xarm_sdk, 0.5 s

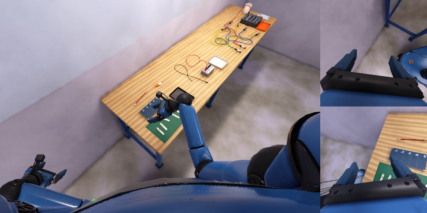R 504 -47 214, 22 67 -71, 91 -41 -10, 94. L 308 472 182, 48 7 -88, -44 -84 -31, 94. Base. Head -11 57. Camera 98 -13 915, 53 -10 -84, -19 -98 0
right.set_servo_cartesian([504.0, -47.4, 213.8, -172.3, -44.1, 60.4])
right.set_gripper_position(850)
left.set_servo_cartesian([308.1, 471.7, 181.8, -160.7, -21.8, -34.9])
left.set_gripper_position(850)
base.move(0.0, 0.0, 0.0)
head.move(-10.8, 57.1)

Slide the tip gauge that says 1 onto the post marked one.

right.set_servo_cartesian([503.7, -47.1, 160.2, -172.3, -44.1, 60.4])
left.set_servo_cartesian([308.7, 471.9, 128.1, -160.7, -21.8, -34.9])
